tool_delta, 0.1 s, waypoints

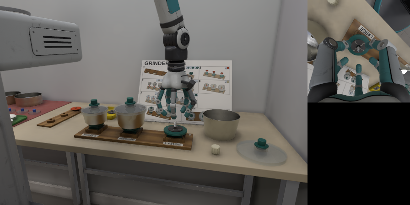R 76 230 683, 0 100 0, -85 0 53, 65, tips 0 -44 146, 37 -12 146, 23 31 146, -23 31 146, -37 -12 146. Base. Camera 346, 0 27 96, 100 1 0

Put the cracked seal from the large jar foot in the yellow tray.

R499500515500500500497t500505500i500500500m500499501r500500500l500500500 B500500500
